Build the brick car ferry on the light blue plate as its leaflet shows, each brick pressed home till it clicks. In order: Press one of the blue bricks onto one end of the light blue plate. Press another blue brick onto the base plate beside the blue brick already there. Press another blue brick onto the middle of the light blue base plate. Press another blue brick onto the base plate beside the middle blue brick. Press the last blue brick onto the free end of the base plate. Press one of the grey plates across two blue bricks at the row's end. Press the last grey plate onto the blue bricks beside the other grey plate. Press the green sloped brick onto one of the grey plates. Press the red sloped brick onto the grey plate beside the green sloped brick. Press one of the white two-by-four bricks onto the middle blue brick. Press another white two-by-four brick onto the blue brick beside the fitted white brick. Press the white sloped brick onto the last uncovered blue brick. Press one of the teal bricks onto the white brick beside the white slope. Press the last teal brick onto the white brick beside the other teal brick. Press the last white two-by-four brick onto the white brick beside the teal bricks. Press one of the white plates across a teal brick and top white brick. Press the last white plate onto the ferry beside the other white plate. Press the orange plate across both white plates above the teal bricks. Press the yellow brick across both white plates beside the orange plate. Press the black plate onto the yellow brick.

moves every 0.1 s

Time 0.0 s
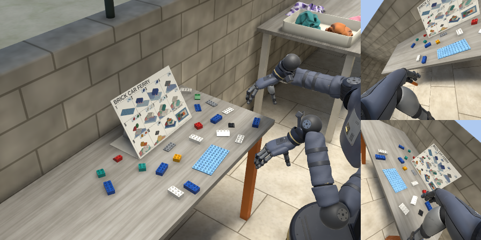C535 R591738627500600500400500507096t515488623i521606624m504606625r487607622l472604602e633736689 L588748534500600500600500493096t515512623i521394624m504394625r487393622l472396602e628752472

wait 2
Ri501500500r500489501l500498501
Ri502500500m501500500r500458494l502476507
Rm502500500r502436467l506446496
Rm502500500r503448447l507438468
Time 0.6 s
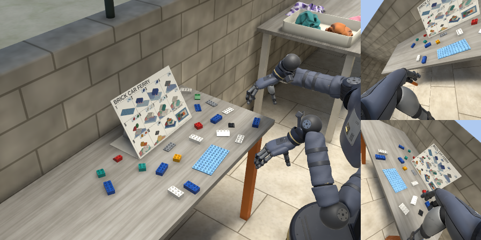C535 R591738627500600500400500507096t515488623i523605624m505606625r488564615l474579609e633736689 L588748534500600500600500493096t515512623i521394624m504394625r487393622l472396602e628752472

Ri501500500r502475456l504461454
Rl502488462
hold
Rt500501500i500499500m500499500r500501495l501500494
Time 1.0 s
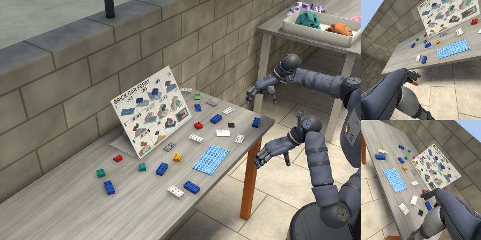C535 R591738627500600500400500507096t515488623i524605624m506606625r490539571l479539562e633736689 L588748534500600500600500493096t515512623i521394624m504394625r487393622l472396602e628752472

R496503504500499500500t500509501i500492501m500491500e505499506 L503500494500501500500e507497491
R490508509500496500500t500511501i500492501m500488500e512498514 L508502484500502500500e520492476
R483514517500492500500t500508501i500493501m500495500e521497523 L515503470500504500500e541484457
R476520524500488500500t500504500i500496500m500496500e527501527 L521505457500508500500e562480449
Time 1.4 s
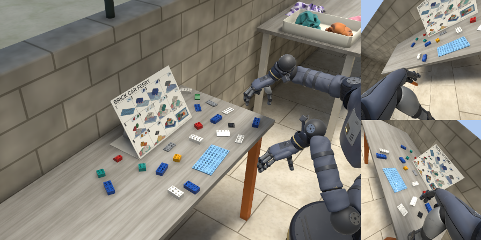C535 R587742631500600500400500501084t515498624i524597625m506596625r490540567l479539560e638735695 L591749526500600500599500489096t515512623i521394624m504394625r487393622l472396602e637748462

R475521525500486500500t500510501i500494501m500496500r500500498l500500499 L521504455500509500500e569481454
R479518521500487501500t500504501i500499500m500498500r500500499l500501500 L517503464500507500500e561480467
R482516518499489501500t500499500m500499500l500500501 L514503472500506500500e558472475
R484514516499489501500l500500501e509512505 L513503474500507499500e563454480
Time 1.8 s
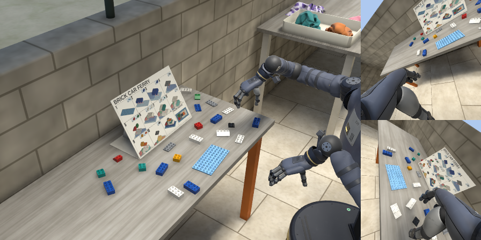C535 R577750640500600500402500481077t515503625i524594626m506594625r490540566l479539559e646739701 L598751510500600500597500477096t515512623i521394624m504394625r487393622l472396602e665738445

R484514516500488501500 L513502473500507499500e568435488
R482516518500486500500 L514503469500507500500e568435499
R479517520500485500500 L516503467501507500500e561448508
R477519522500484500500 L516503465501506501500e552467511
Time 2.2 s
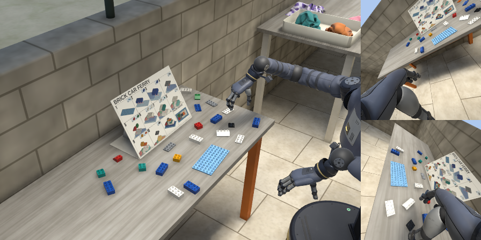C535 R570756647500600500407500464081t515499624i524595626m506594625r490540566l478539560e648743702 L604752498500600499595499468096t515512623i521394624m504394625r487393622l472396602e693712443

R473523526500480500500 L516504463500505501500
R469526530500478501500 L515504466500505500500
R468527530500479501500 L511502476500504499500
R470525527500482501500 L507502486
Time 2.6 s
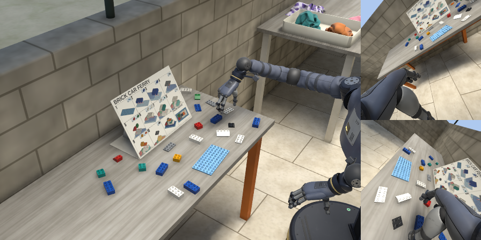C535 R556768661501600499424500434081t515499624i524595626m506594625r490540566l478539560e644746698 L611754483500600500591500460096t515512623i521394624m504394625r487393622l472396602e708707447

R475521523501486501500 L503501493500501500500
R481516519501490501500
R487511514501494500500
R491506509
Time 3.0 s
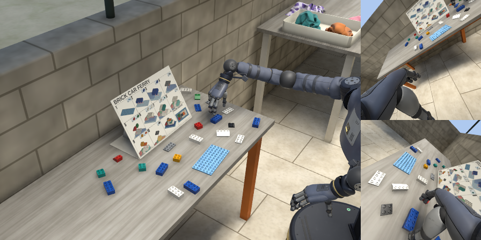C535 R547775669500600500436500423081t515499624i524595626m506594625r490540566l478539560e636746691 L612754481499600500591501459096t515512623i521394624m504394625r487393622l472396602e710707448

R496503504
hold
hold
R500508501
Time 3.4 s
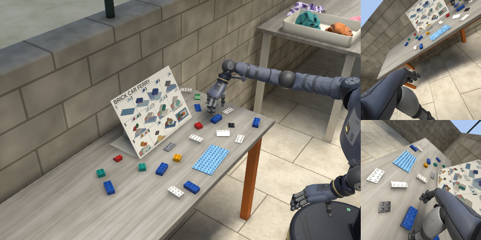C535 R546776670500600500436500423081t515499624i524595626m506594625r490540566l478539560e636745690 L612754481500600500591500459096t515512623i521394624m504394625r487393622l472396602e709707448

R499518501
R499524500500500501500
R499525500
R500520500
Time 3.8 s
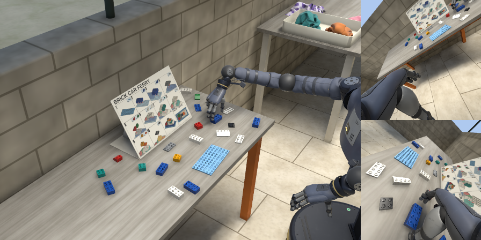C535 R546786671500600500436500423081t515499624i524595626m506594625r490540566l478539560e637750690 L612754481500600500591500459096t515512623i521394624m504394625r487393622l472396602e709707448

R500513500
R500507500
hold
hold
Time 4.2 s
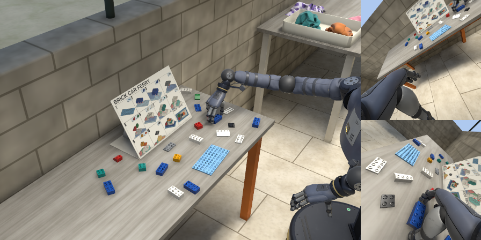C535 R546789670499600500436500423081t515499624i524595626m506594625r490540566l478539560e637751690 L612754481500600500591500459096t515512623i521394624m504394625r487393622l472396602e709707448

hold
R500500501500501499500t500508500i500493500m500492500
Rt500512500i500489500m500488500
R500499500500501500500t500512500i500489500m500488500
Rt500511500i500489500m500488500
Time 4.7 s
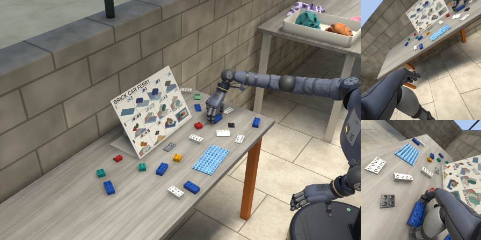C535 R546789671500600500435500424062t515508624i524585626m506585625r490540566l478539560e637751690 L612754481500600500591500459096t515512623i521394624m504394625r487393622l472396602e709707448

R500498500t500506500i500498500m500497499
R500496500t501525497i499491499m500489497r500500498l501500498
R500489500t503543490i499483498m500482495r500500497
R500482498t504547487i498479497m500478494l501500497
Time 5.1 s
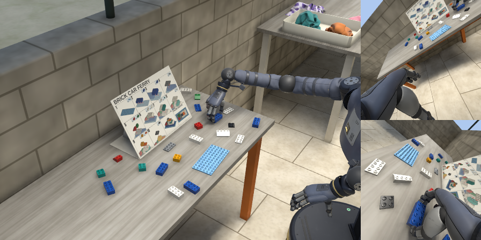C535 R546787671500600500435500424058t515511625i523584626m506583625r490540564l479539558e637750690 L612754481500600500591500459096t515512623i521394624m504394625r487393622l472396602e709707448

R499480487500506501500t504548485i498476496m499475493r500500497l501500497
R499483473500513500500i498475496m499474493r500500497
R499488461500520500500l501500498e505500505
R498493454500527500500r500500497l500500498
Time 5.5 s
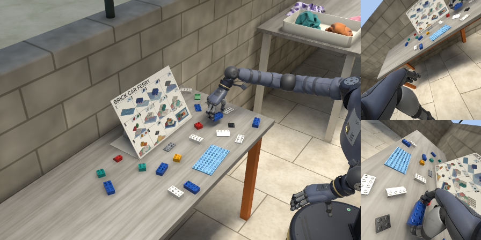C535 R545780660500600501422500437057t515511625i523583626m506583625r490540561l479539555e638749691 L612754481500600500591500459096t515512623i521394624m504394625r487393622l472396602e709707448

R498496452500530500500
R498498453499532500500t503544486i499477496m500476493r500501497l500500498
R498498454499533500500t503543487i499478496m500477494l500501498
R498498455500533500500t503541489i498479497r500501498
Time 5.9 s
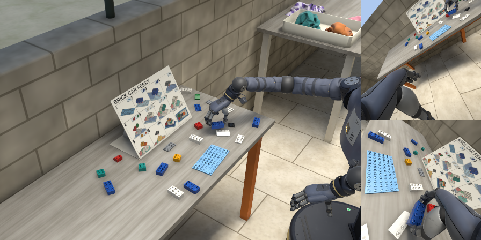C535 R544778639500600500402500480057t515511625i524583625m507583625r490541558l479539553e633750686 L612754481500600500591500459096t515512623i521394624m504394625r487393622l472396602e709707447

R498498454500533500500t503540489m499478495r500501498
R498499454500532500500t503539490i498480497m499479495l500501499
R498501455500530500500i499481497r500501499
R498502456500527500500t503538490r499502499l500501499
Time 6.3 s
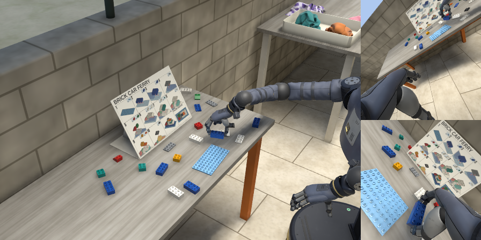C535 R543778621500600500403500523057t515511625i523583625m506583625r490541556l478541552e623751668 L612754481500600500591500459096t515512623i521394624m504394625r487393622l472396602e709707447

R498506462500521500500l500501499
R499510470500514500500
R500513484500508500500
R500514495500504500500t503540490e499502493
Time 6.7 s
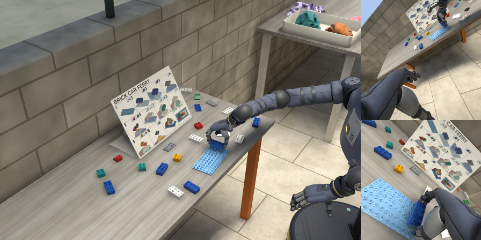C535 R542782606500600500413500550058t515511624i524583625m506583625r490543556l478542551e618751652 L612754481500600500591500459096t515512623i521394624m504394625r487393622l472396602e709707448

R500509500
R500502500
hold
hold
R501503501500499500500 L500500500
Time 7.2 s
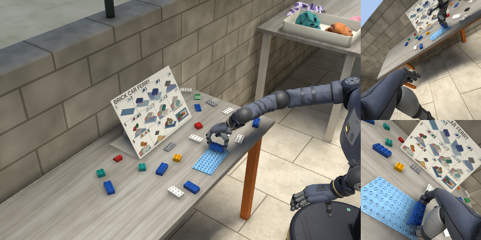C535 R542784606500600500414500551057t515511624i524583625m506583625r490543556l478542551e618752652 L612754481500600500591500459096t515512623i521394624m504394625r487393622l472396602e709707448

R502505501
R502505500
R500504500
R500504500
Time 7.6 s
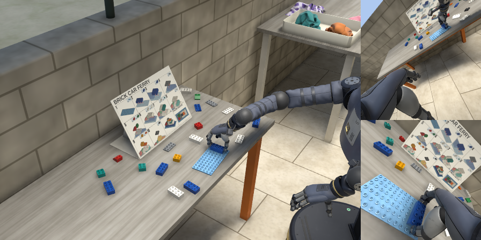C535 R543786606500600500414500550057t515511624i524583625m506583625r490543556l478542551e618753652 L612754481500600500591500459096t515512623i521394624m504394625r487393622l472396602e709707448

R500504500
hold
hold
R500506500
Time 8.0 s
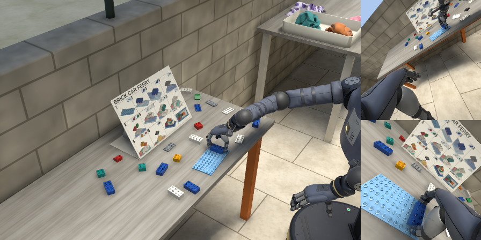C535 R543787606500600500414500550057t515511624i524583625m506583625r490543556l478542551e619753652 L612754481500600500591500459096t515512623i521394624m504394625r487393622l472396602e709707448

R500510500
R500513500500500500500
R500516500
Rt504541489i498480497m499478495
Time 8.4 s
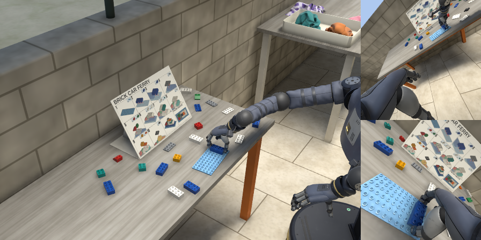C535 R543788606499600500414499550057t514511624i524583625m506583625r490543556l478542551e619754652 L612754481499600500591501459096t515512623i521394624m504394625r487393622l472396602e709707447

hold
Rt504543488i498479497
R500513501t504544487i499478497m500477494
Rt505545487
R500514501
R500515501
R500516500
R500517500t504544488
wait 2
R500510501
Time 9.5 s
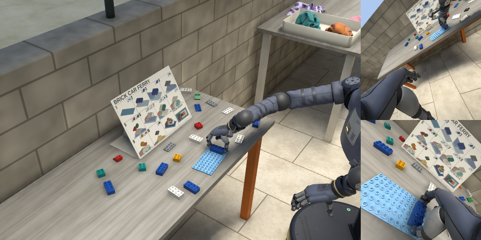C535 R543788606499600499414499551057t514511624i524583625m506583625r490543556l478542551e619754652 L612754481499600500591501459096t515512623i521394624m504394625r487393622l472396602e709707447

R500505501
R500504500
hold
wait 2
R499500500500500500500
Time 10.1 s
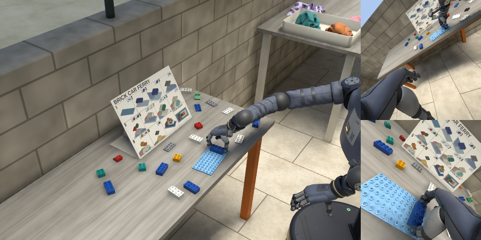C535 R543788606500600500414500551057t514511624i524583625m506583625r490543556l478542551e619754652 L612754481499600500591500459096t515512623i521394624m504394625r487393622l472396602e709707448

hold
R500501500
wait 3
Rt503533493i499484498m500483496
Rt501512499i500495500m500494499
Rt500499500i500501500m500501500
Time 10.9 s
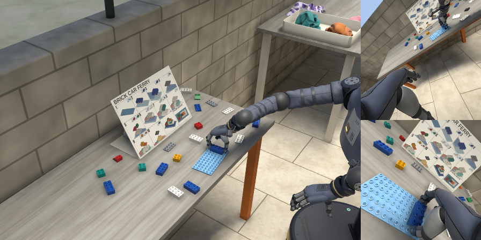C535 R543788606500600500414500551059t515510624i524583625m507584625r490543556l478542551e619754652 L612754481500600500591500459096t515512623i521394624m504394625r487393622l472396602e709707448

Rt500498500i500502500m500502500
Rt500497500i500503500m500503500
Rt500497500i500504500m500504500
Rt500489499i500511500m500511500r500498504l501498504
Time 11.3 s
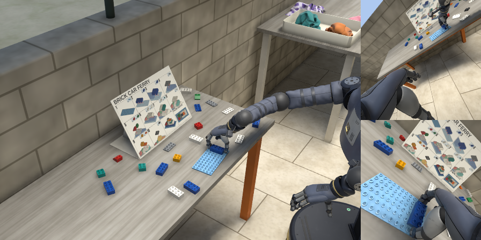C535 R543788606500600500414500551067t515506624i524588625m506588625r490543556l478542551e619754652 L612754481500600500591500459096t515512623i521394624m504394625r487393622l472396602e709707448

Rt500492500i500508500m500508500r500499504l500499503
Rt500495500i500503500m500503500r500498507l501498506
Rt500501500r500500504
Rr500500504l500500503
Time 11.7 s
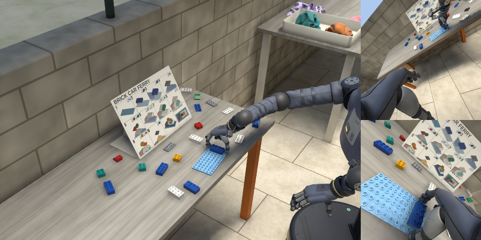C535 R543788606500600500414500551078t514500624i524593625m506593625r490541563l479539557e619754652 L612754481500600500591500459096t515512623i521394624m504394625r487393622l472396602e709707448

Rr500500502l500500502
Rr500500502
R500498500
R501495500r500500501l501500501
R501487500r500499501
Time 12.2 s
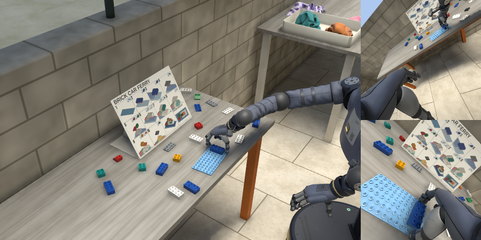C535 R543787606500600500414500550077t514501624i524593625m506593625r490541565l478539558e619754652 L612754481500600500591500459096t515512623i521394624m504394625r487393622l472396602e709707448

R501480500l501500501
R501485500r500499501
R500495500500499499500
hold
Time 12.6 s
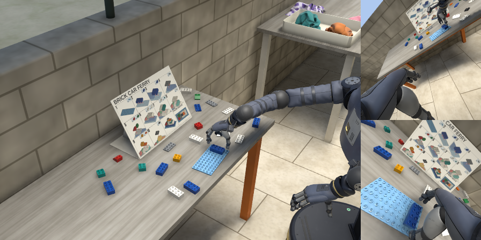C535 R543782606500600500413500550077t514501624i524593625m506593625r490540566l479539559e618751652 L612754481500600500591500459096t515512623i521394624m504394625r487393622l472396602e709707448

R500500500500500500500
Rt501506500i500496500m500496500
R500497500t501514500i500488500m500488500
R500496500501501500500t500514500i500488500m500488500
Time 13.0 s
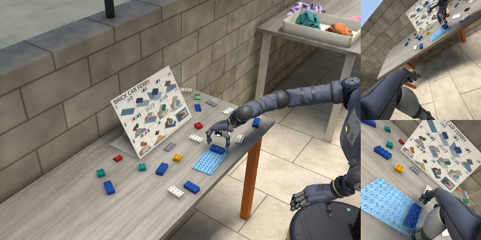C535 R543781606500600500413500550067t515506624i524588625m506588625r490540566l479539559e618751652 L612754481500600500591500459096t515512623i521394624m504394625r487393622l472396602e709707448

R500497500t500513500i500488500m500488500
Rt500510500i500488500m500488500
Rt500509500i500488500m500488500
Rt500509500i500487500m500488500
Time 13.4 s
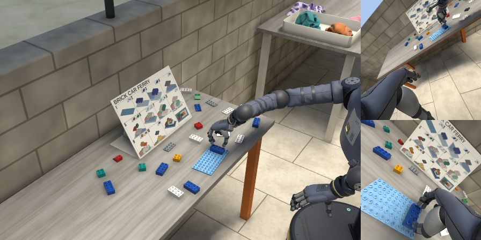C535 R543780606500600501414500551037t515521624i524572626m506572625r490540566l479539559e618751652 L612754481500600500591500459096t515512623i521394624m504394625r487393622l472396602e709707448

Rt500509500i500487500m500488500
Rt500509500i500488500m500488500
Rt500509500i499494500m500495500
Rt500509500i499496500m500495500
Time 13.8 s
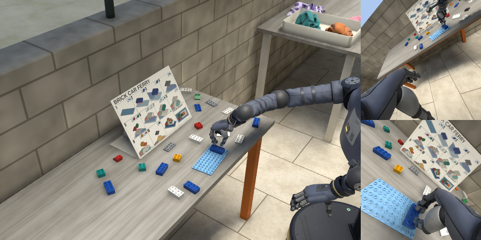C535 R543780606500600501414500551013t515531624i524558626m506559625r490540566l479539559e618751652 L612754481500600500591500459096t515512623i521394624m504394625r487393622l472396602e709707448

Rt501508498i499493498m500495498r500500499l500500499
Rt500501500i500498500m500497500r501500500l500499500
Rt500507498i499496498m500496498r500500499l500500499
Rt502518493i498492496m499492496r500501498l500500498
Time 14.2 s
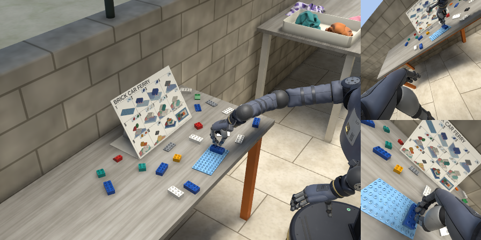C535 R543780606500600501414500551003t515537623i523554625m507555625r490540566l479539559e618751652 L612754481500600500591500459096t515512623i521394624m504394625r487393622l472396602e709707448

Rt499500500i501500500m500499500r500500501l500500501
Rt501506498i500497499m500497499r500500499l500500499
Rt500494503i501504502m500504503r500500502l500500502
Rm500504502
